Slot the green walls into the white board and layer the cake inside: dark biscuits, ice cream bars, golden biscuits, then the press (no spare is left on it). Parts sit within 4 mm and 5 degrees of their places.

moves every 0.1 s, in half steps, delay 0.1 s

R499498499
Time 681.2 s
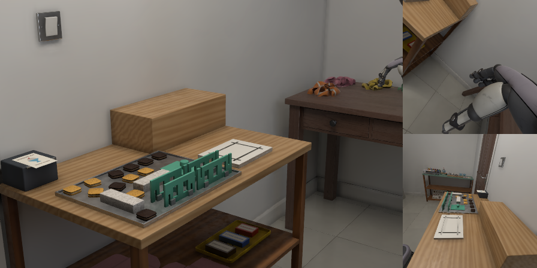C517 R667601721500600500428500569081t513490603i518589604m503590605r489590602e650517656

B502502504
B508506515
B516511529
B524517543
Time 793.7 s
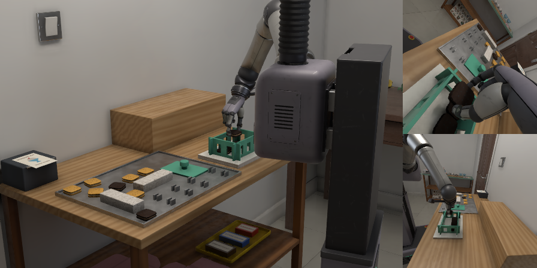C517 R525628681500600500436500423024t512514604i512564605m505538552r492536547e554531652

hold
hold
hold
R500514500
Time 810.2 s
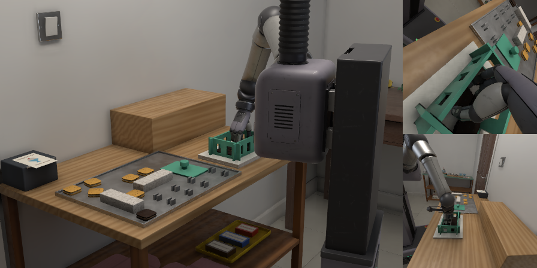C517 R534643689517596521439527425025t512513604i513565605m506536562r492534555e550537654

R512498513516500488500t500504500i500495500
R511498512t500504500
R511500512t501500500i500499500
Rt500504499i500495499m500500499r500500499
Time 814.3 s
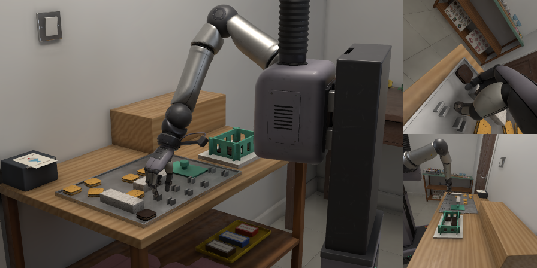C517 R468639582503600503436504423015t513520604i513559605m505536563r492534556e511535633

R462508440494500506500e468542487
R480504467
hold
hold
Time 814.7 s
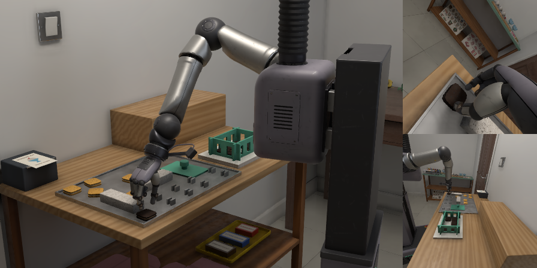C517 R461641570500600500436500423015t513520604i513559605m505536563r492534556e504542630

hold
hold
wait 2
R501500501
hold
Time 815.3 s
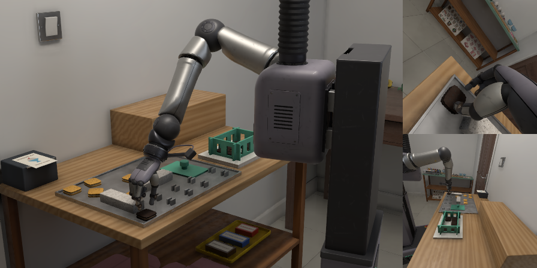C517 R461641570500600499436499423015t513520604i513559605m505536563r492534556e504543630

hold
hold
R501500499
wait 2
R501504499t500490500i500509500
R501508499
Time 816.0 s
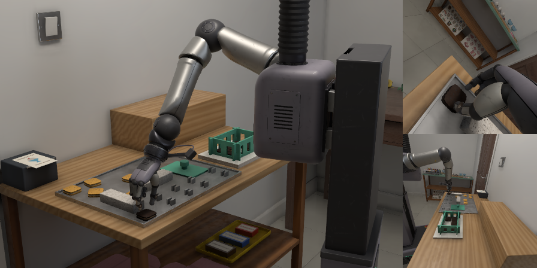C517 R461641570500600499436499423016t513520604i513560605m505536563r492534556e504543630

R499514499501500499500
R499518499
R499524499
R501526499
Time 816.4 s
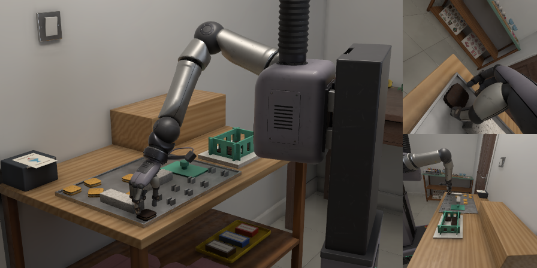C517 R461643570500600500436500423029t513510604i513568605m505536563r492534556e504545630

R501520499
hold
hold
hold
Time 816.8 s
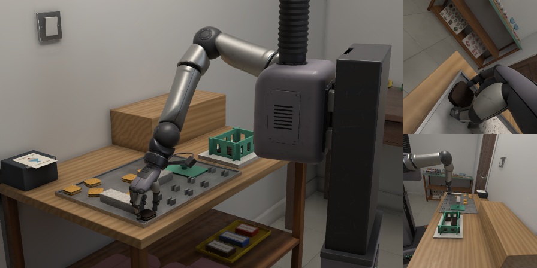C517 R461646570500600500436500423030t513510604i513568605m505536563r492534556e503548631

hold
Rt500505500i500496500
R501500499t500506500i500495500
Ri500495500
Rt500500501i500499500
Rt500504500i500496500m500500499r500500499
R501498501t501509499i501491499m500500497r500500498
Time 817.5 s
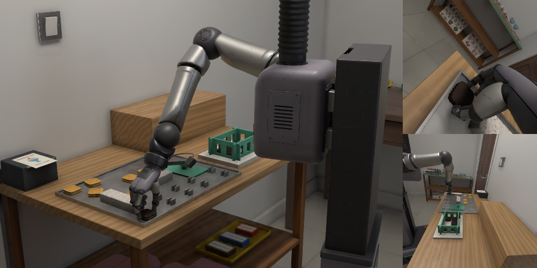C517 R461647570500600500436500423025t513513605i513566605m505536563r492534556e503549631

R508482514t501512498i501488498
R520466533m500500497r500500497
R538458560t500512498i501488498m500500497
R555458586r500500498
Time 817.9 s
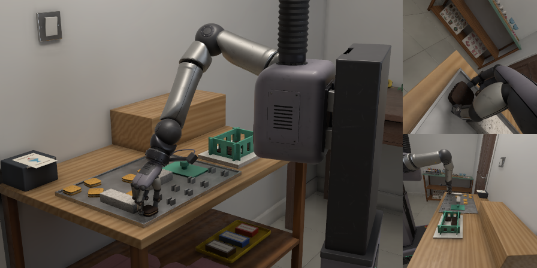C517 R462644573500600500436500423023t513514605i513564605m505536559r492534553e505546632

R567464605m500500497r500500498
R572470613r500500498
R577476618
R578478619t501512498m500500498r500500498
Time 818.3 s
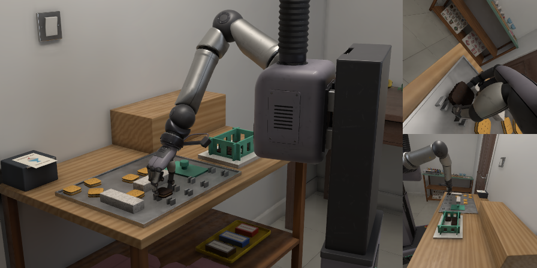C517 R472638589500600500436500423023t512515605i513564605m505536556r492534550e517538640

R581480622e593450522
R579482623
R579482626m500501498r500501498
R579482626
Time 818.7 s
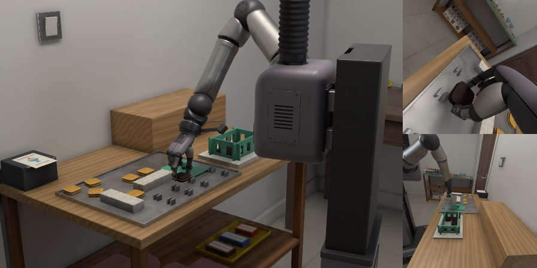C517 R484635609500600500436499423023t513515605i513564605m505536554r492534549e532531646

R579482626501498499500
R579482626e561472494
R579482629r500501500e552478494
R579482629e545484495
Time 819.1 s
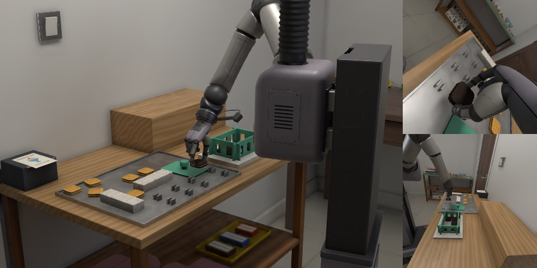C517 R497633631500600499436499423024t513515605i513564605m505537553r492535547e546525646

R579482629e541490499
R581482628e535498502
R581482628e532506508
R579482626e528512512
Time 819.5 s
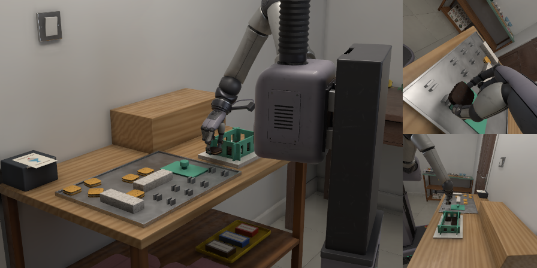C517 R509630652500600499436499423024t513515605i513564605m505537553r492536547e553524647

R578484625e524520516
R578486622e522528520
R574488618e521536525
R570492610e518542527
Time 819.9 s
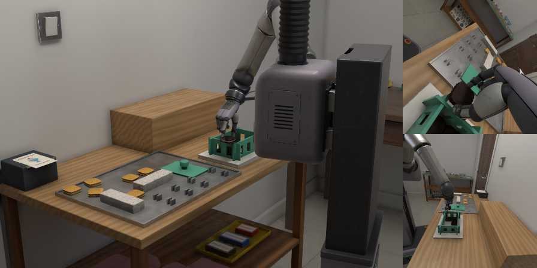C517 R520628669500600500437500423024t513515605i513564605m505537553r492536547e556526649

R560498595
R551506576
R533506549
R518504524
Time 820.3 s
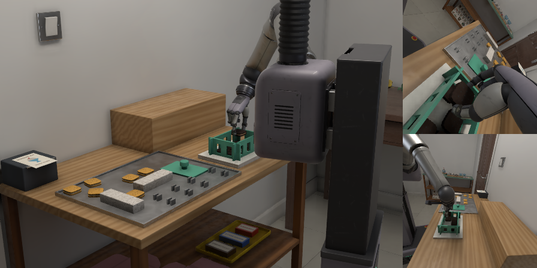C517 R529628684500600500437500423024t513515605i513564605m505537553r492536547e558533653

hold
hold
hold
hold
R499514499500500503500
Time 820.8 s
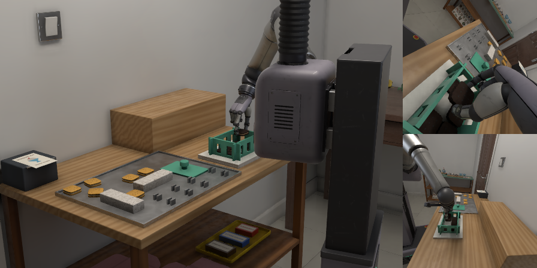C517 R530628686500600500437500423024t513515605i513564605m505537553r492536547e559535654

R499532499
R500552497500498503500
R503562497
R502560496
